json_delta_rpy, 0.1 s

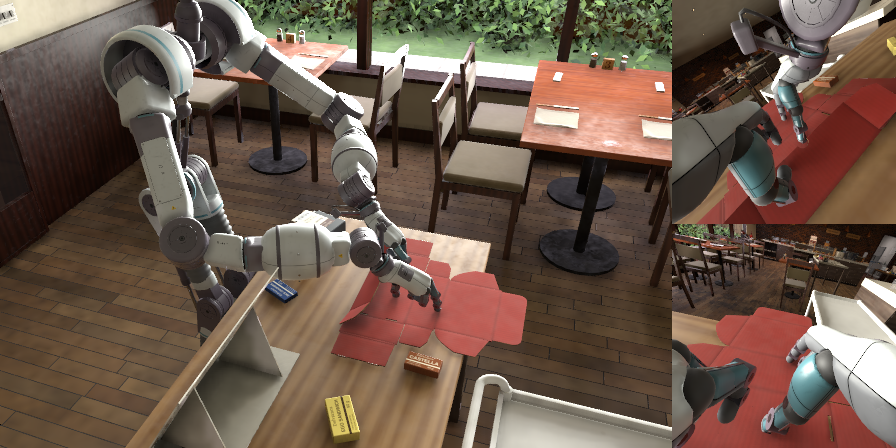R 801 -225 21, 4 35 -94, 99 -13 -1, 70, tips 25 -3 154, 21 119 155, 9 56 79. L 705 -151 46, 16 -14 -98, -92 34 -20, 24, tips 24 -28 131, 25 -91 135, 9 -54 93. Base. Camera 1056 -1509 1111, -30 78 -54, 94 35 -1

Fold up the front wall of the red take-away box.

{"right": {"grip": 0.46}, "left": {"position": {"x": -9.2, "y": 0.8, "z": 8.0}, "rotation": {"roll": 0.1, "pitch": -1.9, "yaw": 1.3}, "grip": 0.22}}
